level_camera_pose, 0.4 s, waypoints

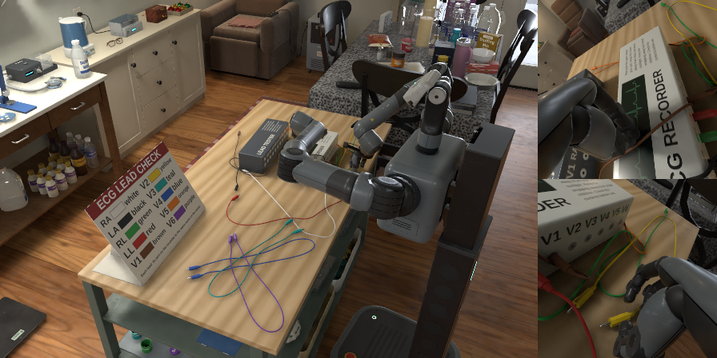R 342 1108 1659, -22 98 -1, 20 6 98, 12, tips 17 27 108, 26 66 109, 6 44 74, -13 40 66. L 137 1028 1671, 0 100 0, -6 0 -100, 0, tips 15 -44 122, 24 -49 124, 6 -50 125, -13 -48 121. Base. Camera 1129, 0 57 82, 100 0 0
R586777665478598499520506598012t500500500i500500500m500500500r500500500 L534757668500600500494500400000t500500500i500500500m500500500r500500500 B500500500

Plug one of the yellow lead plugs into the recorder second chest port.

R585776665478598498520506598012t499500500i500501500m500500501 L534758668500600500494500400000t506475488i498517492m500509495
